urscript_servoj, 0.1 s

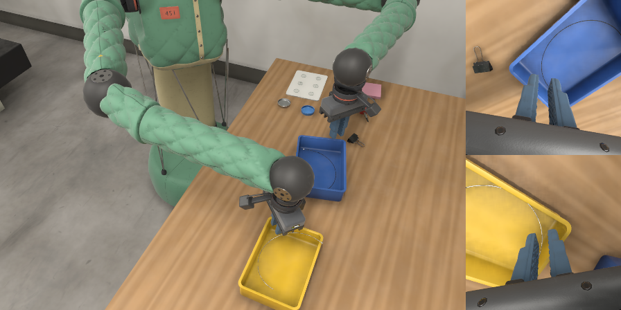R joints 88 6 -88 51 -88 96 -50, 974 59 71, -15 -2 -99, -99 -9 15, 14. L joints 90 55 -86 105 90 -93 59, 770 304 123, 0 0 -100, 15 -99 0, 14. Torso joints 554. Camera 1433 -161 841, -67 17 -72, 27 96 -3
servoj([1.5387, 0.1127, -1.5349, 0.8940, -1.5282, 1.6817, -0.8740]) # right
rq_move(223) # right
servoj([1.5729, 0.9550, -1.5027, 1.8387, 1.5794, -1.6317, 1.0332]) # left
rq_move(223) # left
set_torso([0.554])

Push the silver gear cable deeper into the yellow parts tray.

servoj([1.5151, 0.1024, -1.5416, 0.8686, -1.5264, 1.6791, -0.8917]) # right
rq_move(228) # right
servoj([1.5732, 0.9547, -1.5027, 1.8397, 1.5792, -1.6320, 1.0346]) # left
